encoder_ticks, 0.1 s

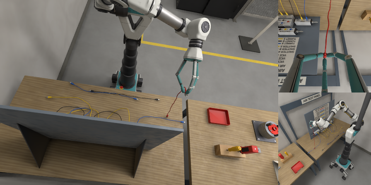R joints 134 -17 -104 95 79 -80 54, 548 300 1336, 81 1 -59, 28 87 41, 12, tips 0 -11 199, 9 8 198, -13 8 199. Torso joints 456. Base. Camera 911 23 1964, -45 7 -89, -10 99 13
3572,1859,865,3133,2941,1139,2661,12,0,-11,199,9,8,198,-13,8,199,456,0,0,2048

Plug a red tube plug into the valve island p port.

3573,1860,866,3135,2942,1138,2662,0,0,-2,197,1,-5,194,-14,8,199,456,0,0,2048
